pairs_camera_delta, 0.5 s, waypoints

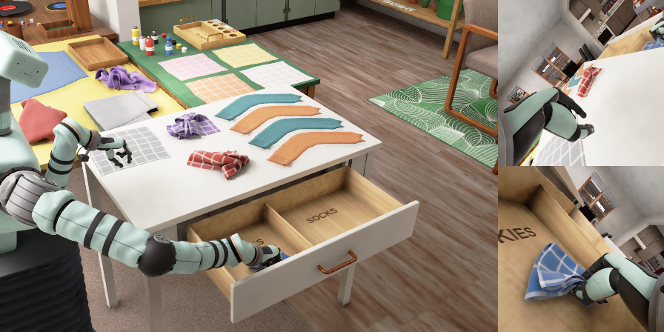R 71 299 1595, 21 73 65, 82 -50 29, 0, tips 13 33 105, 14 46 106, 6 37 54. L -392 -11 1697, 25 72 65, -85 48 -21, 6, tips 13 -26 104, 13 -53 105, 6 -36 63. Base. Camera 1853, 2 -84 -55

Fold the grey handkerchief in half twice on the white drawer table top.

R: position x=-5 y=-1 z=+0 rotation rx=+0.0 ry=+0.0 rz=+0.1 grip=+32 thumb thumb_x=+0 thumb_y=-24 thumb_z=+0 index index_x=-1 index_y=+25 index_z=-1 middle middle_x=-1 middle_y=-1 middle_z=+8 | L: position x=-1 y=-2 z=-2 rotation rx=+0.0 ry=+0.4 rz=-0.5 grip=+1 thumb thumb_x=+0 thumb_y=+0 thumb_z=+0 index index_x=+0 index_y=+0 index_z=+0 middle middle_x=+0 middle_y=+0 middle_z=+0 | base forward=+0 left=+0 turn_left=+0.0
